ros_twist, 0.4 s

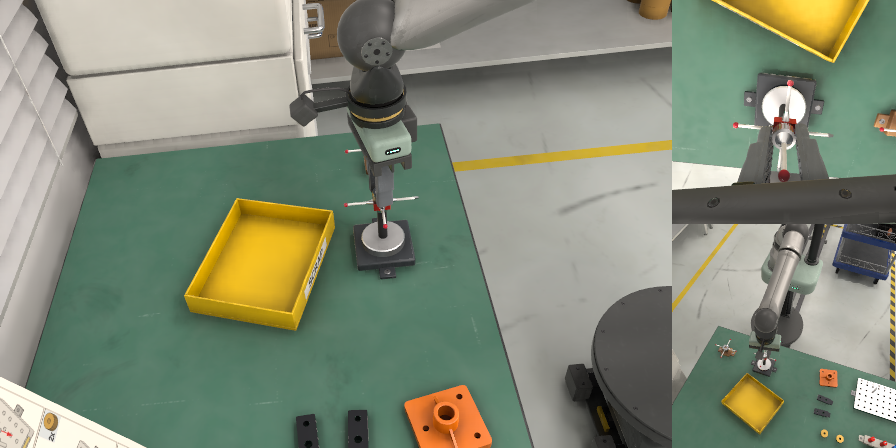R 667 121 111, 0 0 -100, 21 -98 0, 20. Camera 715 765 696, 2 -71 -70, -99 6 -8

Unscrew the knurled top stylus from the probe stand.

twist: {linear: {x: 0.000, y: 0.000, z: 0.000}, angular: {x: 0.00, y: 0.00, z: 1.97}}
gripper: {position: 0.000}
